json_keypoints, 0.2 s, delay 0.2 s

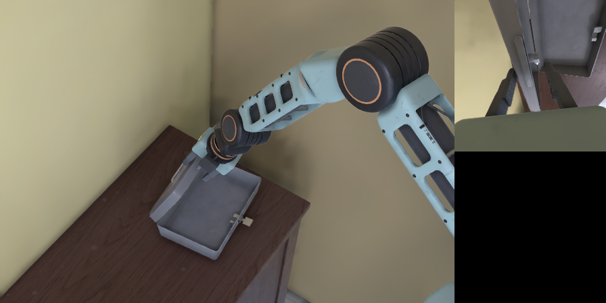R 709 127 973, 42 21 -88, -79 -39 -47, 45. Camera -101 700 2272, 49 -39 -78, -60 -80 3
{"arm": {"points": [658.3, 101.8, 1078.5, 734.5, 139.6, 987.8, 683.1, 114.1, 957.3]}}

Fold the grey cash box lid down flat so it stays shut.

{"arm": {"points": [579.3, 66.8, 1008.4, 668.7, 111.7, 934.5, 623.1, 88.9, 894.2]}}
